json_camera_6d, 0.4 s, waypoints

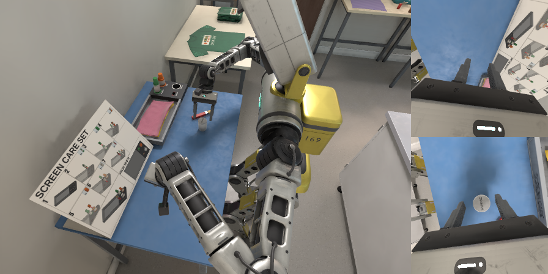R -13 -96 1057, -10 92 39, -98 -16 13, 67. L -129 152 690, -25 39 89, -93 -36 -10, 40. Base. Camera 839, 0 -64 -77
{"right": {"position": [-0.013, -0.096, 1.057], "rotation": [-0.180, 0.363, -0.914, -0.978, -0.164, 0.127], "gripper": 0.067}, "left": {"position": [-0.129, 0.152, 0.690], "rotation": [-0.279, 0.848, -0.451, -0.928, -0.359, -0.100], "gripper": 0.040}, "base": [0.000, 0.000, 0.000]}

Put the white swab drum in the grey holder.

{"right": {"position": [-0.015, -0.073, 1.085], "rotation": [-0.181, 0.363, -0.914, -0.978, -0.165, 0.128], "gripper": 0.067}, "left": {"position": [-0.129, 0.152, 0.690], "rotation": [-0.279, 0.848, -0.451, -0.928, -0.359, -0.100], "gripper": 0.040}, "base": [0.000, 0.000, 0.000]}
